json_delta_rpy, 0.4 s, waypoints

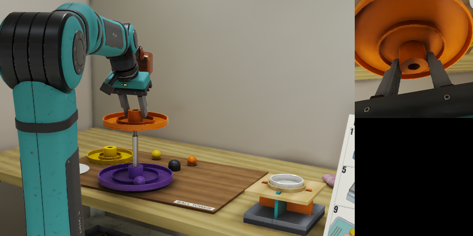R 474 398 209, 38 24 -89, -53 85 0, 41. Camera -343 -861 507, 59 78 -21, 80 -61 1

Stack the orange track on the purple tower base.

{"arm": {"position": {"x": -1.4, "y": 0.5, "z": -61.2}, "rotation": {"roll": -0.1, "pitch": 0.1, "yaw": 0.0}, "grip": 0.33}}
